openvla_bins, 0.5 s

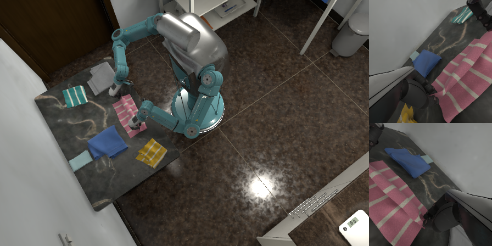R -423 -171 1790, 10 31 94, -80 59 -11, 0, tips 14 37 125, 20 50 125, 4 44 125. L -290 17 1717, 11 33 94, 89 -45 6, 0, tips 15 -36 125, 21 -50 126, 4 -51 125. Base. Camera 2409, -3 -37 -93

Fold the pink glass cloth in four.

117 140 147 127 129 132 0 128 128 128 128 128 128 128 128 128 117 139 143 127 127 128 0 128 128 128 128 128 128 128 128 128 128 128 128
